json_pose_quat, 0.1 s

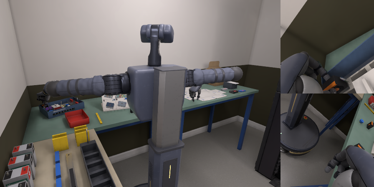R 287 -507 90, 3 -12 -99, -15 98 -13, 18, tips 15 24 124, 15 70 125, 7 44 73, -10 40 66, -21 39 60. L 649 660 68, 9 25 -96, -86 -47 -20, 6, tips 15 -33 124, 16 -64 125, 7 -45 63, -10 -43 56, -22 -42 51. Base. Camera -730 380 547, 89 -34 -31, -36 -93 1
{"right": {"position": [0.287, -0.507, 0.090], "rotation": [0.008, -0.077, 0.995, -0.062], "gripper": 0.018, "thumb": [0.015, 0.024, 0.124], "index": [0.015, 0.070, 0.125], "middle": [0.007, 0.044, 0.073], "ring": [-0.010, 0.040, 0.066], "little": [-0.021, 0.039, 0.060]}, "left": {"position": [0.649, 0.660, 0.068], "rotation": [0.130, -0.857, 0.499, 0.023], "gripper": 0.006, "thumb": [0.015, -0.033, 0.124], "index": [0.016, -0.064, 0.125], "middle": [0.007, -0.045, 0.063], "ring": [-0.010, -0.043, 0.056], "little": [-0.022, -0.042, 0.051]}, "base": [0.000, 0.000, 0.000]}

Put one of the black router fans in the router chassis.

{"right": {"position": [0.286, -0.508, 0.090], "thumb": [0.016, 0.024, 0.124], "index": [0.015, 0.069, 0.125], "little": [-0.022, 0.039, 0.059]}, "left": {"position": [0.648, 0.660, 0.064], "gripper": 0.000, "thumb": [0.017, -0.042, 0.122], "index": [0.017, -0.055, 0.123], "little": [-0.021, -0.041, 0.052]}}
